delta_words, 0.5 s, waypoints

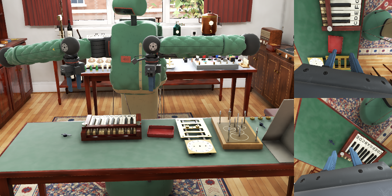R -364 462 1436, 0 100 0, 68 0 74, 40. L 18 462 1433, 0 100 0, 20 0 98, 40. Base. Camera 1490, 0 34 94, 100 1 0

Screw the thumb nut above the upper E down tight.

R left 1 up 2 away 1 tipaway 0 L right 1 up 2 away 1 tipaway 0 B500500500
